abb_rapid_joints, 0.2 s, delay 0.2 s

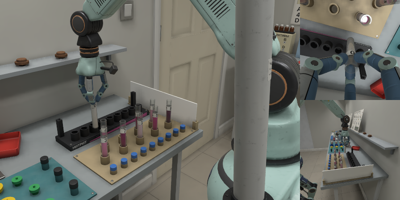R joints -12 29 94 -2 50 -62, 500 112 173, -1 0 -100, 25 97 0, 13, tips 0 -12 146, 14 8 146, -13 8 146. Torso joints 282. Base. Camera -225 615 546, 62 -67 -40, -73 -68 1
MoveAbsJ [-12.3,29.0,94.5,-1.9,50.0,-62.0], vmax, fine, tool0;
g_MoveTo 13.1;
Set_thumb [0.0,-12.3,146.0];
Set_index [13.7,7.9,145.7];
Set_middle [-13.4,8.1,146.0];
Set_torso [281.8];
Set_base [0.0,0.0,0.0];

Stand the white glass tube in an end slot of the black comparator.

MoveAbsJ [-16.1,37.0,79.6,-2.3,56.3,-58.2], vmax, fine, tool0;
g_MoveTo 0.0;
Set_thumb [0.0,5.9,135.4];
Set_index [-8.8,-4.7,130.4];
Set_middle [9.0,-5.7,130.4];
Set_base [-0.1,-0.2,0.0];
